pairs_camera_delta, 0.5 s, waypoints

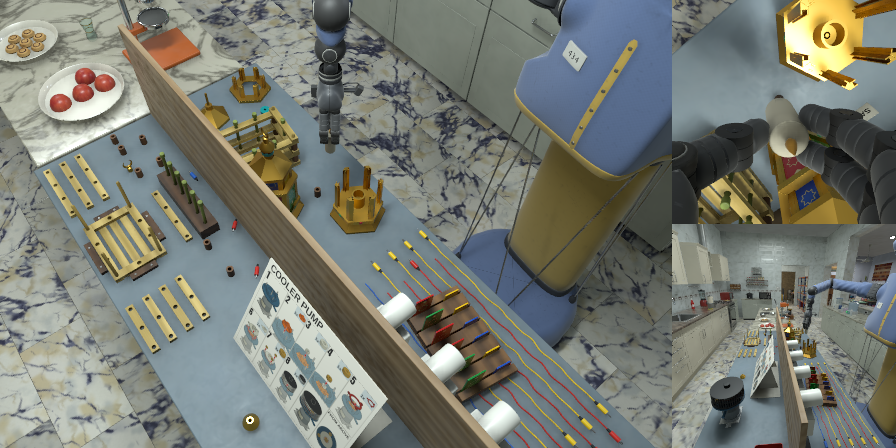R -15 -252 1554, -1 66 75, -4 75 -66, 19, tips 0 -21 177, 15 20 179, -15 20 178. Base. Camera 2202, 0 -56 -83

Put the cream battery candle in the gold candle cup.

position x=+78 y=+98 z=-4 rotation rx=-0.1 ry=-3.4 rz=-6.4 grip=-15 thumb thumb_x=+0 thumb_y=+10 thumb_z=-3 index index_x=+0 index_y=-9 index_z=-3 middle middle_x=+0 middle_y=-6 middle_z=-2 | base forward=+0 left=+0 turn_left=+0.0
